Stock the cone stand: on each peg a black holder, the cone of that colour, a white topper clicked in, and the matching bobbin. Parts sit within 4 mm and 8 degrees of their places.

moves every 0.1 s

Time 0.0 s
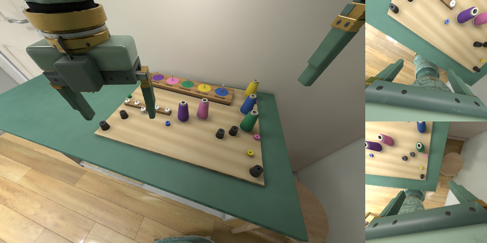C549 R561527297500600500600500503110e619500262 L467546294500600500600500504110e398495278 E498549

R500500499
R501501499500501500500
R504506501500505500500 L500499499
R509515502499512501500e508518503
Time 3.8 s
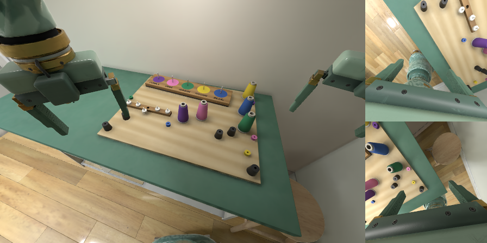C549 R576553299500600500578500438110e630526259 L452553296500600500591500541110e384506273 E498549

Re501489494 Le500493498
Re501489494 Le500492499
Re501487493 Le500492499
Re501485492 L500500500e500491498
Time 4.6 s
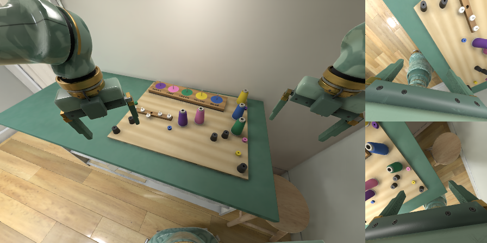C549 R576570307500600499578500438110e630532261 L451571304500600500591500541110e384517280 E498549

Re500485495 L499499499e500491498
R500499500e499487495 Le501494498
Re500490496 L500499500500499500500e501495499
R501498499 Le501495499
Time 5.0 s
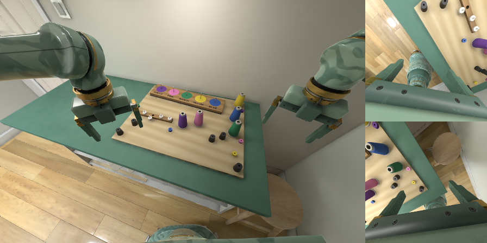C549 R576578311500600499578500438110e630534263 L451578308500600500591500542110e384521282 E498549

hold
Re500496499 Le500498499
hold
hold
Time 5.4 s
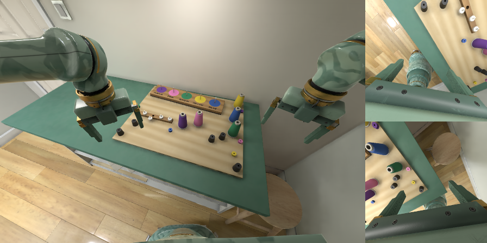C549 R576579311500600499578500438110e630533263 L451579308500600500591500542110e384521283 E498549

hold
hold
hold
hold
Le500509502
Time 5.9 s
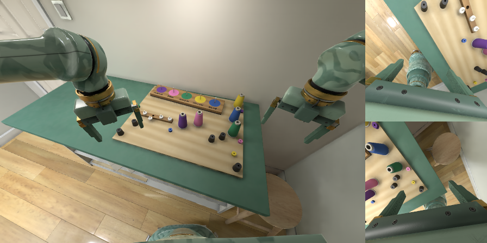C549 R576579311500600500578500438110e630533263 L451579308500600500591500542110e384521283 E498549

Le500514503
hold
hold
hold
hold
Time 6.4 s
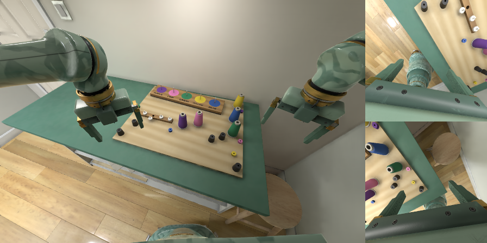C549 R576579311500600500578500438110e630534263 L451579308500600500591500542110e384525283 E498549

hold
hold
L500499499
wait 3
B501500495
B501501485
R500500500 L500499500 B502502474
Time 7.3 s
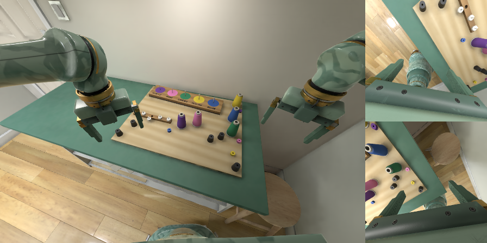C549 R576579311500600500578500438110e630533263 L451579308500600500591500542110e384525283 E498549

B503503464
B505503455
B506504446
B506504439
